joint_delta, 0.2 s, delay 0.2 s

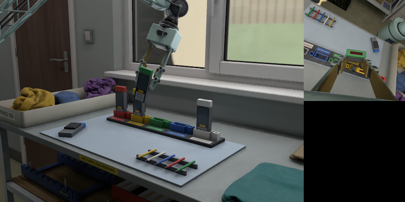R joints 37 42 76 -8 88 130, 608 -497 219, -42 15 -90, -20 95 25, 57. Torso joints 19. Base. Camera -414 -1410 439, 74 64 -22, 65 -76 0

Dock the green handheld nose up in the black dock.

R485545462445447667487 B500500500
